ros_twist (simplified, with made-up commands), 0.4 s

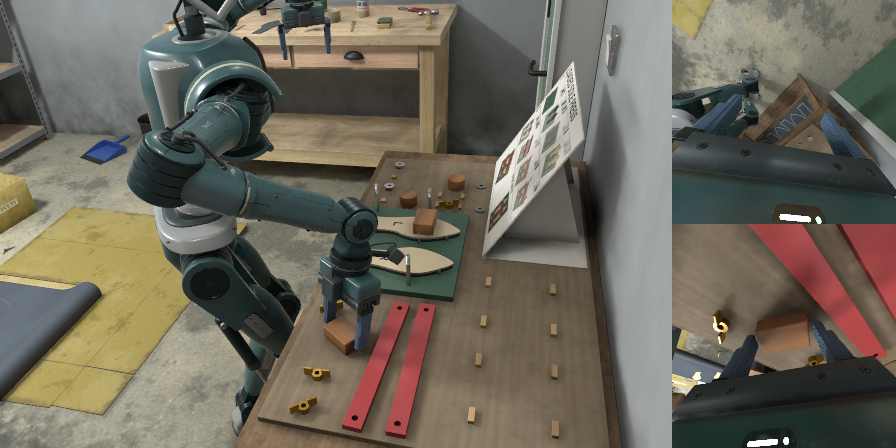R 128 -511 39, -17 -6 -98, 29 -96 1, 78. L 347 322 286, -1 1 -100, 99 -12 -1, 110. Base. Camera -94 -1243 730, 25 81 -53, 94 -34 -8

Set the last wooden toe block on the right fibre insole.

right_twist: {linear: {x: 0.000, y: -0.001, z: -0.004}, angular: {x: 0.00, y: 0.00, z: 0.00}}
right_gripper: {position: 0.078}
left_twist: {linear: {x: 0.000, y: 0.000, z: 0.000}, angular: {x: 0.00, y: 0.00, z: 0.00}}
left_gripper: {position: 0.110}
cmd_vel: {linear: {x: 0.000, y: 0.000}, angular: {z: 0.000}}
